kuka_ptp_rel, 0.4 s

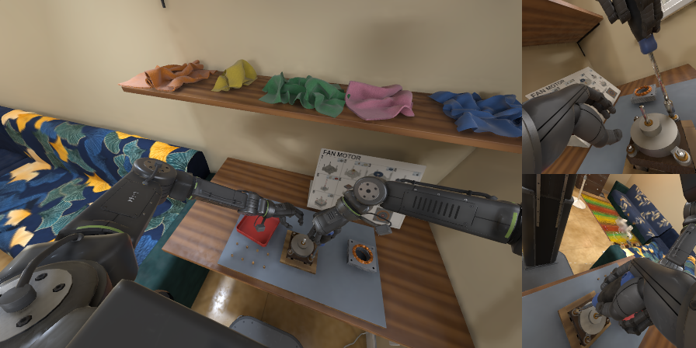R joints 91 38 -111 105 120 -56 -67, 401 -71 251, -3 -9 -100, -49 87 -6, 20, tips 13 22 104, 21 53 106, 5 56 105, -8 36 47, -18 35 43. L joints 69 37 -114 91 42 11 42, 479 14 152, -1 -52 -86, -54 73 -43, 26, tips 12 -20 104, 20 -59 106, 5 -58 105, -8 -34 55, -18 -33 50. Torso joints 840. Base. Camera 132 27 752, 66 23 -71, 33 -94 0

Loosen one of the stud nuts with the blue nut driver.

R: PTP_REL {A1 5.07, A2 4.64, A3 -7.57, A4 13.52, A5 -39.10, A6 16.18, A7 66.44}
R: GRIP(5.4)
L: PTP_REL {A1 -0.01, A2 -0.11, A3 -0.12, A4 -0.24, A5 -0.02, A6 0.19, A7 0.08}
L: GRIP(25.9)
